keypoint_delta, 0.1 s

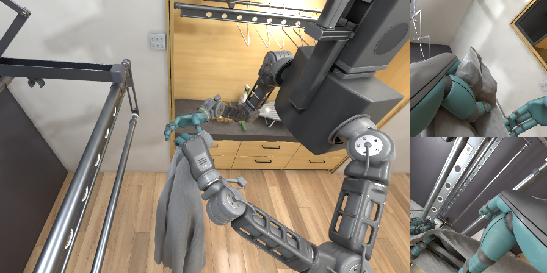R -16 526 480, -4 3 -100, -100 -8 4, 96, tips 15 -12 123, 21 105 125, 4 106 125, -13 107 121. L -11 447 394, -48 43 77, 29 90 -33, 0, tips 20 -29 124, 20 -46 124, 5 -42 123, -11 -44 119. Base. Camera 2015, 8 73 68, 99 -11 0

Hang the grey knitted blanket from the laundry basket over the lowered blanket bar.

R496499462503500500503500499t500500500i500501500m500500500r500500500 L500494500500505497500506498t501457478i498522487m501508494r500500500
